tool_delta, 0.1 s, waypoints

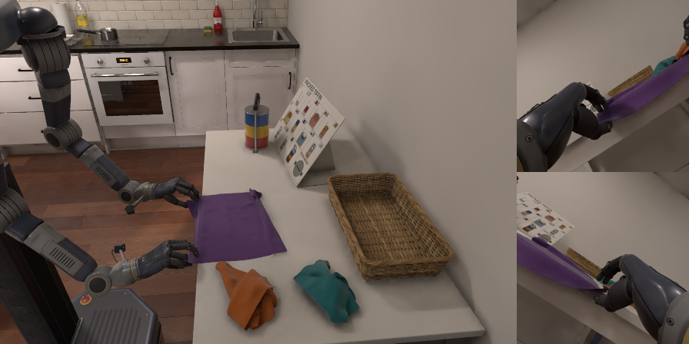R -186 754 696, 83 50 25, 48 -86 15, 24, tips 15 28 124, 24 66 125, 6 67 125, -10 40 66, -21 39 59. L -225 772 972, 86 49 -13, -49 87 7, 24, tips 15 -27 124, 23 -66 125, 6 -67 125, -10 -40 66, -22 -39 59. Base. Camera 1604, 0 55 83, 100 0 0

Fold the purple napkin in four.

R500500500499501499496t500503500i500498500m500498499r500500500l500501499 L500500500502500500497t500498500i500502499m500501500r500500500l500500500 B500500500
